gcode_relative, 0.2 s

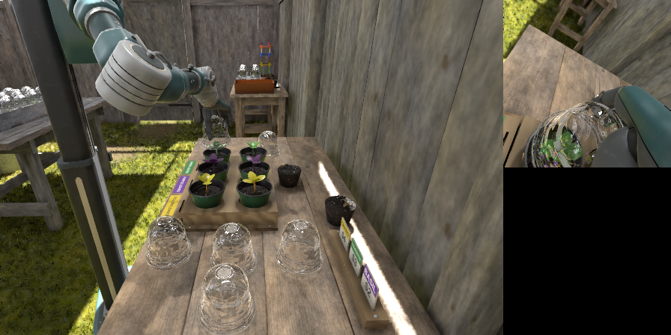R 352 -85 173, 5 7 -100, 57 82 8, 86, tips 14 -2 124, 21 98 125, 4 99 125, -13 92 122, -28 94 108. Base. Camera 153 -1007 470, 31 85 -43, 94 -34 -1

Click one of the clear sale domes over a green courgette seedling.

G91 G1 X-4.9 Y-6.6 Z-15.5 A2.9 B-2.6 C-0.1 S70.4
